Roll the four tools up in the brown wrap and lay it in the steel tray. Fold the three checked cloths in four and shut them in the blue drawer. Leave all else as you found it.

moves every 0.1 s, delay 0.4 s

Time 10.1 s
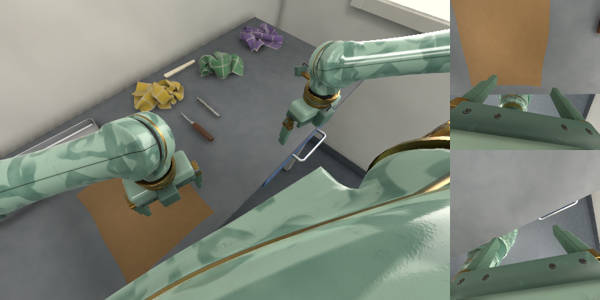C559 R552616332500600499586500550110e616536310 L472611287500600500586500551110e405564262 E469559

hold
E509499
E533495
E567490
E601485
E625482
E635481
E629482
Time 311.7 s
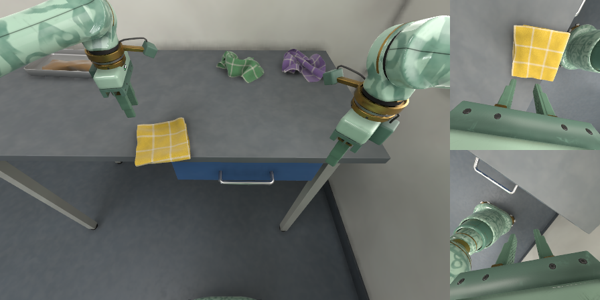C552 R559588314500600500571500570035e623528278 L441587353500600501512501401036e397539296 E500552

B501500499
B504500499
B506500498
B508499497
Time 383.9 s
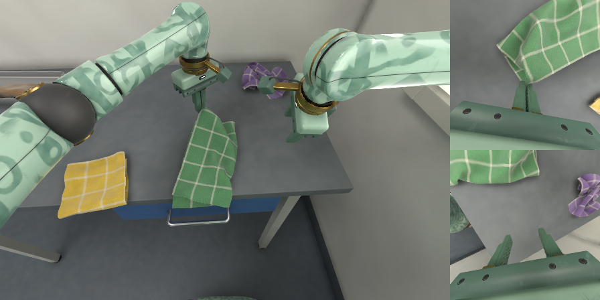C552 R539587335501593537502463593055e607522292 L484597365500600500424500435002e440551308 E500552

L491516501
L490514500
L490513500
L491511500
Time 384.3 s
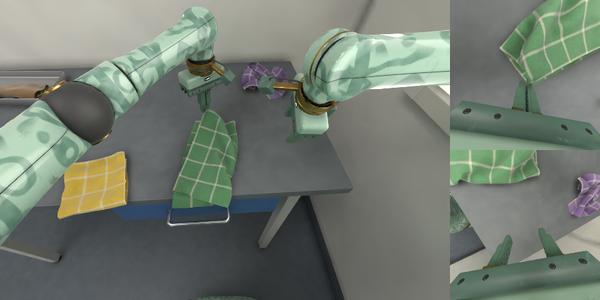C552 R539587335501593537502463593055e607522292 L486602368500600499420500440002e447551308 E500552

L493509500
L496505499
L498502499
hold
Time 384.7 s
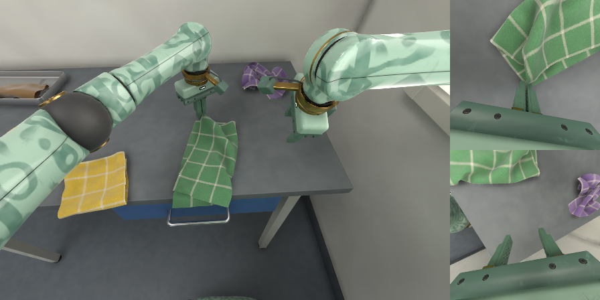C552 R539587335501593537502463593055e607522292 L482608369500600500420500440002e444555307 E500552

hold
hold
R485501497498501500491 L499499498
R470502494496502500480 L498499496500499500500
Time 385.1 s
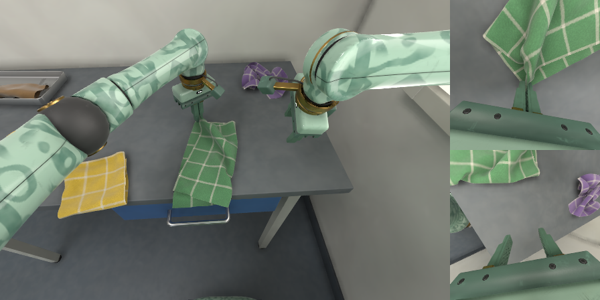C552 R539587335501593537502463593055e607522292 L480611369500600500420500440002e443556307 E500552

R460503493494503500500 L496500495
R459504492494503501489 L496501495500499500500
R459504492494503501500 L497500495500498500500
R458504492493502501489 L497500494
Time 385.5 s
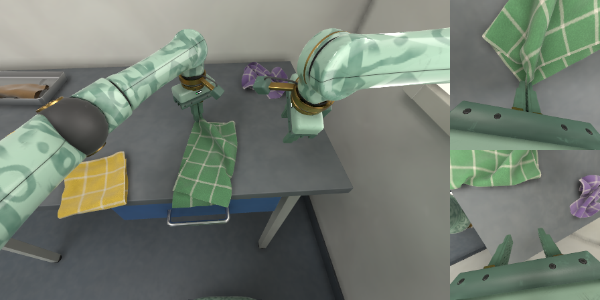C552 R535588335501594535503465593038e605522293 L479611368500600500420500440002e442557307 E500552

R458504492493502501500 L497500494500499500500
R458505492494503501487 L497501495499499500500
R459506492494503502500 L498500495499499500500
R459508493494503502500 L498500495500498500500
